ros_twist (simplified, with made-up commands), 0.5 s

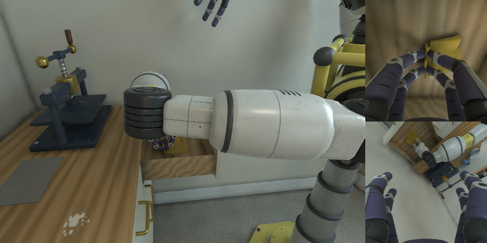R 654 87 1360, 39 42 -82, -20 91 37, 202, tips 29 -117 235, 29 116 235, -29 116 235, -29 -116 235. L 767 265 715, -1 -3 -100, -68 -73 3, 1, tips 30 14 236, 29 -12 236, -29 -13 236, -29 12 236. Camera 82 948 1350, 56 -69 -46, -78 -62 -1

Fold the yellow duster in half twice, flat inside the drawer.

right_twist: {linear: {x: 0.000, y: 0.000, z: 0.000}, angular: {x: 0.00, y: 0.00, z: 0.00}}
right_gripper: {position: 0.202}
right_thumb: {thumb_x: 0.000, thumb_y: 0.000, thumb_z: 0.000}
right_index: {index_x: 0.000, index_y: 0.000, index_z: 0.000}
right_middle: {middle_x: 0.000, middle_y: 0.000, middle_z: 0.000}
right_ring: {ring_x: 0.000, ring_y: 0.000, ring_z: 0.000}
left_twist: {linear: {x: -0.034, y: -0.018, z: 0.060}, angular: {x: 0.00, y: -0.31, z: 0.43}}
left_gripper: {position: 0.000}
left_thumb: {thumb_x: 0.000, thumb_y: 0.000, thumb_z: 0.000}
left_index: {index_x: 0.000, index_y: 0.000, index_z: 0.000}
left_middle: {middle_x: 0.000, middle_y: 0.000, middle_z: 0.000}
left_ring: {ring_x: 0.000, ring_y: 0.000, ring_z: 0.000}
